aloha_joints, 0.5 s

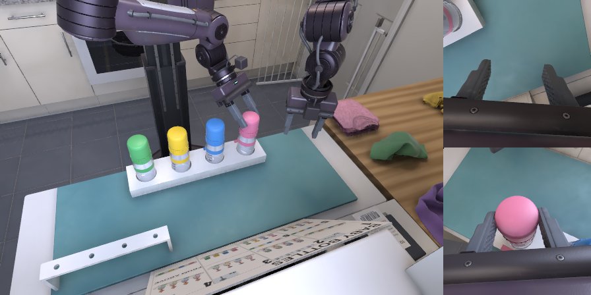R joints 95 -5 -109 111 -65 -47 -9, 397 151 173, 61 35 -71, 50 -86 0, 51. L joints 117 43 -129 99 -67 16 112, 499 256 184, 0 0 -100, 50 87 0, 64. Torso joints 773. Base. Camera 905 -137 670, -63 26 -73, 35 94 3
[2.044, 0.759, -2.254, 1.732, -1.177, 0.278, 1.959, 0.58, 1.657, -0.084, -1.897, 1.930, -1.129, -0.819, -0.150, 0.46, 0.773, 0.000, 0.000, 0.000]

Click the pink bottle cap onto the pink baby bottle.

[2.046, 0.760, -2.254, 1.735, -1.179, 0.277, 1.961, 0.58, 1.655, -0.084, -1.903, 1.929, -1.120, -0.822, -0.154, 0.60, 0.772, 0.000, 0.000, 0.000]
